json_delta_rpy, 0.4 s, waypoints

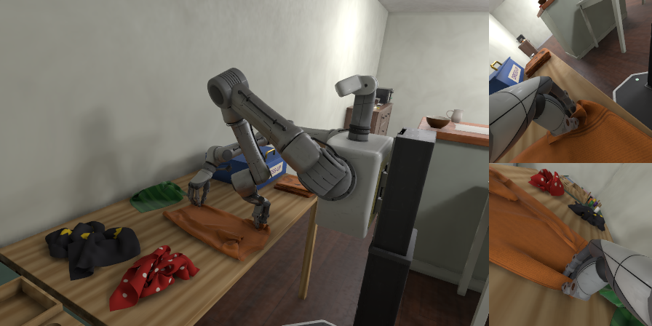R 675 4 797, 1 2 -100, 16 99 2, 10, tips 16 34 134, 25 59 135, 6 62 135, -11 60 132. L 367 9 798, 1 0 -100, 16 99 0, 7, tips 16 -37 134, 25 -61 136, 6 -59 136, -12 -64 131. Base. Camera -142 1065 1426, 47 -83 -31, -86 -51 7

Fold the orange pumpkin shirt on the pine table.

{"right": {"position": {"x": -0.2, "y": 2.2, "z": -3.0}, "rotation": {"roll": 0.5, "pitch": -0.1, "yaw": 0.0}, "grip": 0.00, "thumb": {"thumb_x": 1.2, "thumb_y": 7.0, "thumb_z": 0.1}, "index": {"index_x": 0.1, "index_y": -7.7, "index_z": -0.7}, "middle": {"middle_x": 0.0, "middle_y": -6.4, "middle_z": 0.1}, "ring": {"ring_x": 0.0, "ring_y": -9.1, "ring_z": 0.1}}, "left": {"position": {"x": -0.2, "y": 3.0, "z": -2.6}, "rotation": {"roll": -0.1, "pitch": 0.2, "yaw": 0.1}, "grip": 0.00, "thumb": {"thumb_x": 1.2, "thumb_y": -7.9, "thumb_z": 0.8}, "index": {"index_x": 0.2, "index_y": 9.6, "index_z": -0.6}, "middle": {"middle_x": 0.1, "middle_y": 8.7, "middle_z": -0.3}, "ring": {"ring_x": 0.0, "ring_y": 6.5, "ring_z": 0.0}}, "base": {"forward": 0.0, "left": 0.1, "turn_left": 0.0}}
